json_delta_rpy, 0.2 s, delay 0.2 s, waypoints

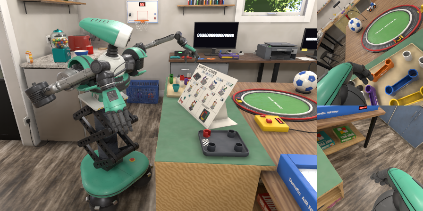R 561 -346 952, -7 33 -94, 85 -48 -24, 96, tips 15 -12 123, 21 106 124, 4 106 125, -13 107 122, -28 104 102. L 274 643 989, 0 -1 -100, -77 -63 1, 56, tips 15 -11 124, 24 -83 125, 6 -82 125, -10 -40 66, -21 -39 60. Base. Camera 1148 -879 1338, -57 73 -38, 79 62 0

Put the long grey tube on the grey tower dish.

{"right": {"position": {"x": -0.1, "y": -1.9, "z": -0.6}, "rotation": {"roll": 0.2, "pitch": -0.1, "yaw": 0.8}}, "left": {"position": {"x": -0.4, "y": -3.0, "z": 1.8}, "rotation": {"roll": 0.2, "pitch": -0.3, "yaw": -0.6}, "grip": 0.58, "thumb": {"thumb_x": 0.1, "thumb_y": 0.2, "thumb_z": 0.0}, "index": {"index_x": 0.7, "index_y": -0.3, "index_z": -0.1}, "middle": {"middle_x": 0.0, "middle_y": -0.1, "middle_z": 0.0}, "ring": {"ring_x": -0.1, "ring_y": -0.1, "ring_z": -0.5}, "little": {"little_x": 0.3, "little_y": -0.4, "little_z": -0.2}}, "base": {"forward": 0.9, "left": 14.1, "turn_left": -0.6}}
